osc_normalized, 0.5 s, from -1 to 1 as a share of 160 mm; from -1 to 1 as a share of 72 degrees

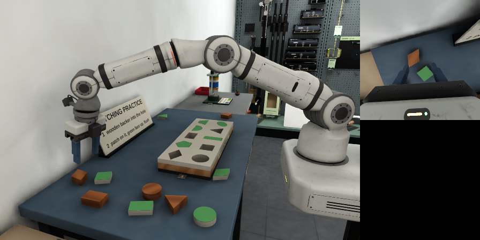R 767 282 84, 19 -5 -98, -22 -97 0, 59. Base. Camera 294 863 420, 27 -91 -32, -96 -28 -1

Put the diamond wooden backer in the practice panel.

[0.093, 0.092, -0.094, -0.005, -0.005, -0.022, -0.07, 0.000, 0.000, 0.000]
